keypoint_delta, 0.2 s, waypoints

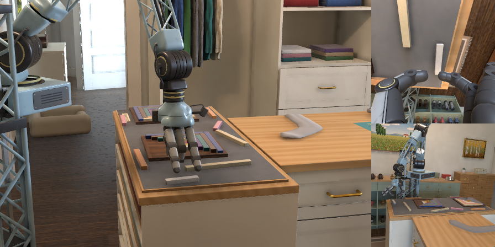R -30 501 1451, 2 100 -6, 28 -6 -96, 21, tips 0 -23 158, 30 122 159, 0 21 161, -30 124 157. Base. Camera 575, 0 26 97, 100 0 0

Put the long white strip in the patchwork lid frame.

R500500479502500492500500501t500501500i500502498m500499500r500500500 B500500500
